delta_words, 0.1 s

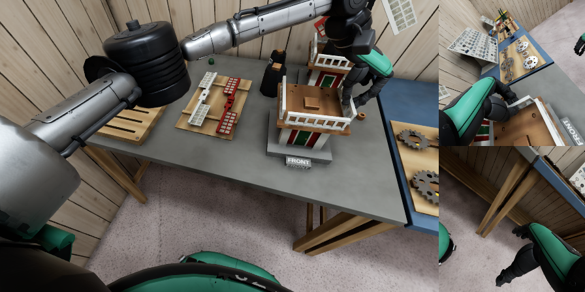R 451 646 -139, -1 100 1, 29 -1 96, 96, tips 15 -12 123, 21 106 124, 4 106 125, -13 107 122, -28 104 102. L 303 315 353, 1 100 -3, -99 2 13, 4, tips 14 -36 125, 24 -55 126, 6 -56 126, -10 -43 56, -22 -42 51. Base. Head 17 49. Camera 1315, -2 81 59, 100 3 0

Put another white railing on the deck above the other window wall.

R right 0t500500500i500500500m500500500r500500500l500500500 L down 4 tipaway 0 close 4t502491498i499505499m500504498r500500500l501500500 B500500500 E499499
